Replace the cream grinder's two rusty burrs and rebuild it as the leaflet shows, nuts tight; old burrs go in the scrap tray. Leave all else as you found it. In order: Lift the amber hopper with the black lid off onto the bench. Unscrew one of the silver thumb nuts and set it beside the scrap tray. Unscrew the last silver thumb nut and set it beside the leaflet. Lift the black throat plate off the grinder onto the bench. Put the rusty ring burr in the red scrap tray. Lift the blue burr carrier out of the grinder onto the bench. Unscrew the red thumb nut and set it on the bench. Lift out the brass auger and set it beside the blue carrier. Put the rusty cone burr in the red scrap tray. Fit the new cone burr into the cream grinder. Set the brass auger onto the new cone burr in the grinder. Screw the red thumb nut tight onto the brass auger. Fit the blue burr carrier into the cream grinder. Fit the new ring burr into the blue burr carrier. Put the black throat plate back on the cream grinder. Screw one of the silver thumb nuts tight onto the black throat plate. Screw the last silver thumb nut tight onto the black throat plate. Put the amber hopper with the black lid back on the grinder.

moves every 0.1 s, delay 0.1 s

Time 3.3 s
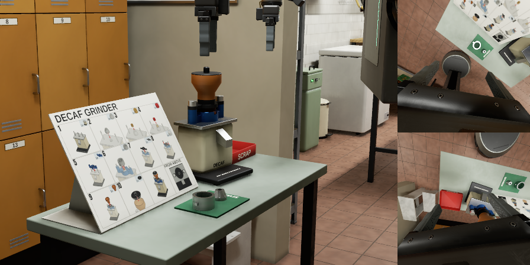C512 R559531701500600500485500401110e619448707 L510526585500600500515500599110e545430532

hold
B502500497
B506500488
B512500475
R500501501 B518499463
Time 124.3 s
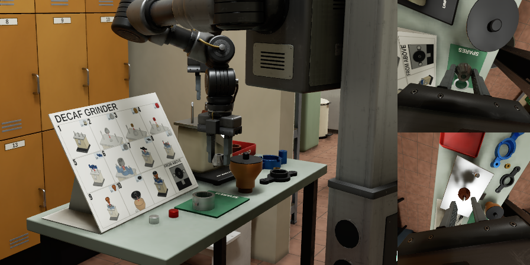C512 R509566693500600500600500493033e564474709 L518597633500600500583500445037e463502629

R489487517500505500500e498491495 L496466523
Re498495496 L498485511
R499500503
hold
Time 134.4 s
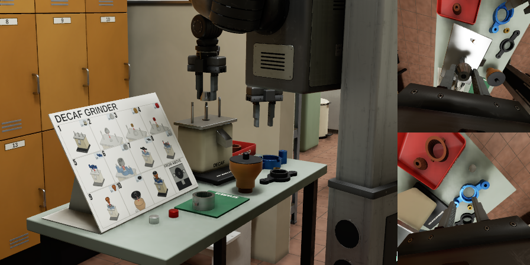C512 R559593714499600500592501539038e606488732 L510569691500600500583500445037e485476640

hold
R501500498
hold
hold
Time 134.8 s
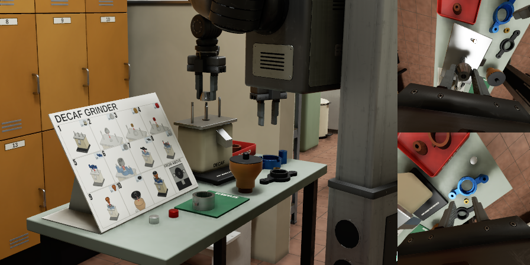C512 R560592710500600500590500544038e605488731 L510569691500600500583500445037e484476640

hold
hold
hold
R499500499
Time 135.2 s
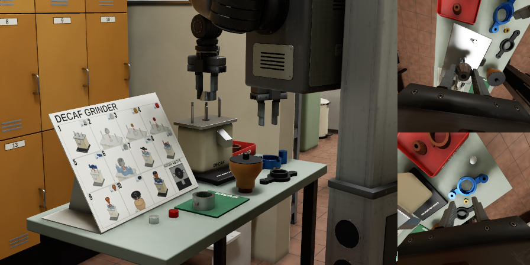C512 R560592710500600500590500544038e605488731 L510569691500600500583500445037e484476640

hold
hold
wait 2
L500501500
L500503500
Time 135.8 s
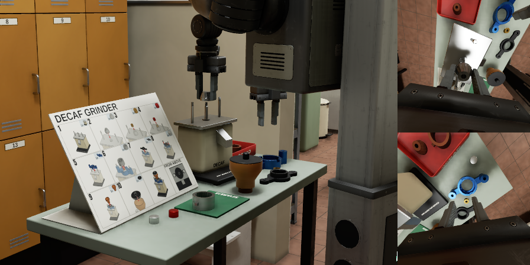C512 R559592710500600500590500544038e605488731 L510569691500600500583500445037e484476640

L500504500
L500505499
L500505499
L500505499
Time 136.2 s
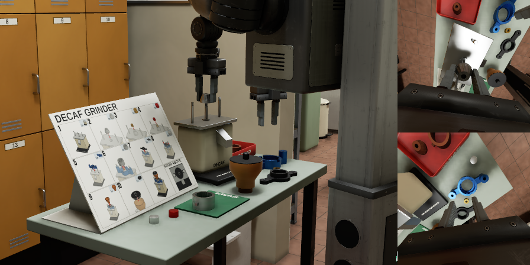C512 R559592710500600500590500544038e605488731 L510571691500600500583500445037e484478640

L500505500
L500505500
L500505500
L500505500
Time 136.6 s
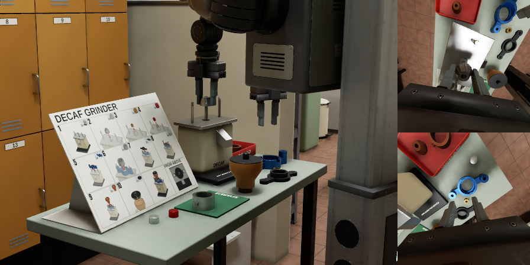C512 R559592710500600500590500544038e605488731 L510573691500600500583500445037e484480640

L500505500
L500505499
L500505499
L500505499
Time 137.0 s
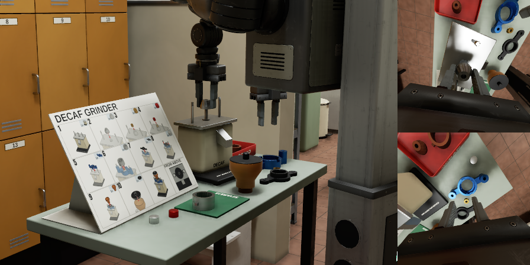C512 R559592710500600500590500544038e605488731 L510575691500600500583500445037e484481641

L500505499
L500505499
L500505499
L500505499
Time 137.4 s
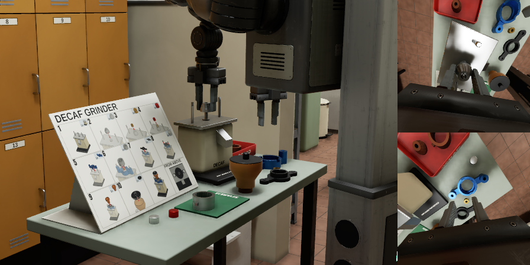C512 R559592710500600500590500544038e605488731 L510578691500600500583500445037e484483641

L500505499
L500505499
L500505499
L500505499
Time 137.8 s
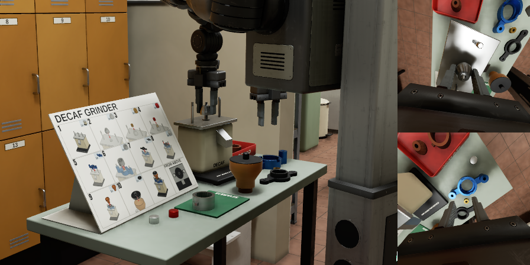C512 R559592710500600500590500544038e605488731 L510580691500600500583500445037e484485641

L500505499
L500505499
L500505499
L500504499
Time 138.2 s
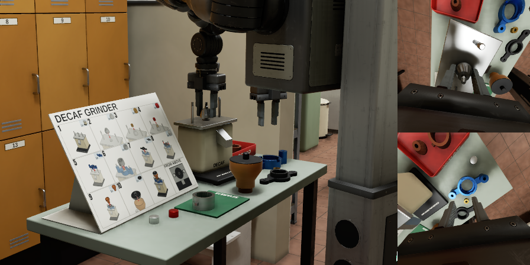C512 R559592710500600500590500544038e605488731 L510582691500600500583500445037e485486642

L500502499
hold
hold
L500500499500500500517
hold
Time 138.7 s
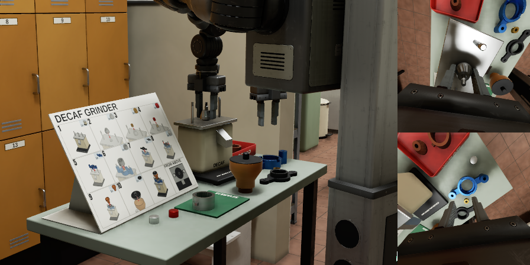C512 R559592710500600500590500544038e605488731 L510583691500600500583500445037e485487642

hold
hold
R501501499 L500498500
R503509495 L500491500e501490499
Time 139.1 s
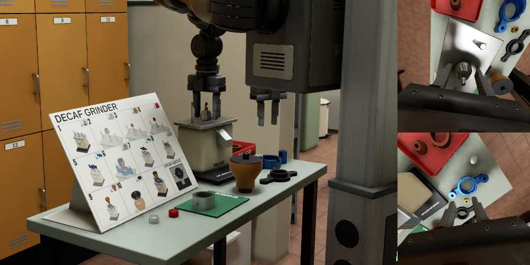C512 R559592710500600500590500544038e605488731 L510583691500600500583500445054e485487642

R505518488 L500481500
R510530478 L500471499
R512538471500499500500 L499465495500500500485
R513547471e494546498 L496462483500499500500
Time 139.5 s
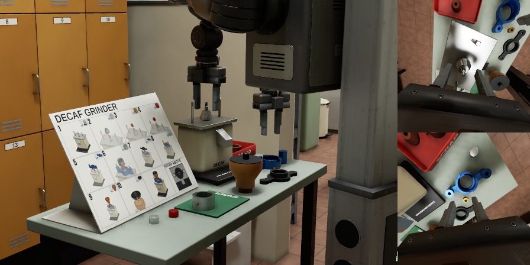C512 R563603702500600500589500545038e602497731 L510573691500600500583500445054e484479640

R510548476e498551496 L493465468500497500500
R507542484 L490476454500496500500
R504530490 L489491446499496500500
R501516495 L488504443499496499500e463497471
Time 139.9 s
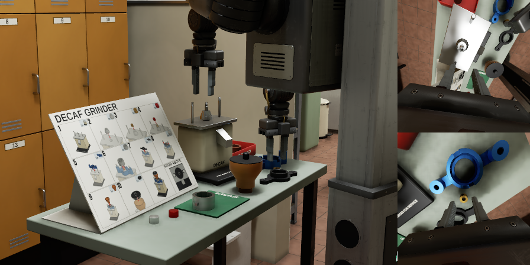C512 R566620695500600500589500545038e602514730 L506563675499600501586501449039e471471630

L488512444499496499500
L489518445499496500500
R501500500 L489522446499496500500
L489526448499496500500
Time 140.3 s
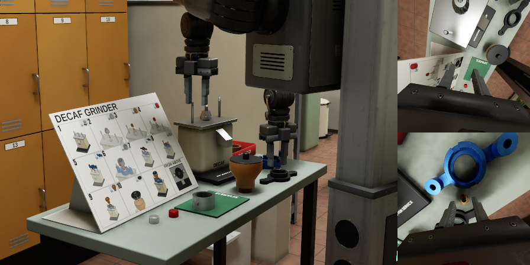C512 R566621694500600500589500545038e601515729 L502569653499600500589501454039e458474620

L490529449500496499500
L490530451500496500500
L490532451499496500500e479524481
L491533454499496500500
